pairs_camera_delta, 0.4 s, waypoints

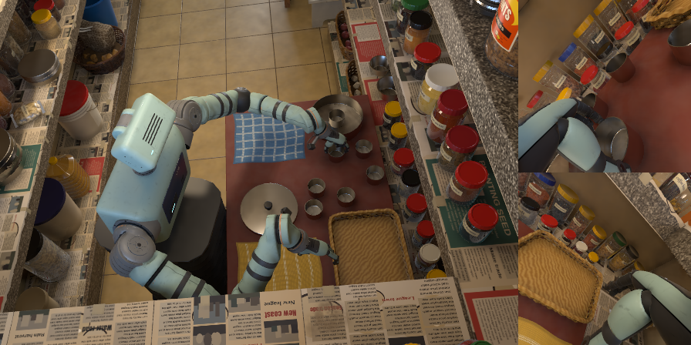R 166 238 1281, 10 52 85, 97 13 -20, 81, tips 13 -10 103, 18 89 104, 3 90 105. L 291 -81 1694, 11 52 85, -99 2 11, 39, tips 13 -3 105, 13 -73 105, 5 -36 61. Base. Camera 2270, -11 -52 -85

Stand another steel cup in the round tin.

R: position x=+0 y=+0 z=+0 rotation rx=+0.0 ry=+0.1 rz=+0.0 | L: position x=-4 y=-24 z=-34 rotation rx=+0.0 ry=+0.2 rz=+0.4 grip=-16 thumb thumb_x=+1 thumb_y=-13 thumb_z=+0 index index_x=+1 index_y=+12 index_z=+0 middle middle_x=+0 middle_y=+0 middle_z=-4 | base forward=+0 left=+0 turn_left=+0.0
